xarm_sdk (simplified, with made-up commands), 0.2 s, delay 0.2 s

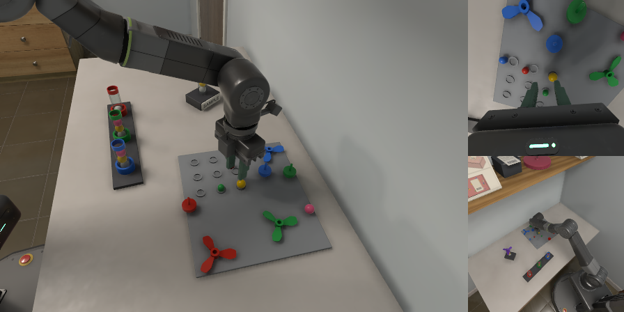R 682 206 59, -1 0 -100, 67 -75 -1, 33. Base. Camera 670 -244 573, 1 69 -72, 100 4 5
arm.set_servo_cartesian([682.0, 205.8, 59.4, -179.6, 0.2, 41.8])
arm.set_gripper_position(252)
base.move(0.0, 0.0, 0.0)

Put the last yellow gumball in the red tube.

arm.set_servo_cartesian([697.0, 196.0, 46.4, -179.9, -0.1, 41.8])
base.move(-0.2, 0.1, 0.0)
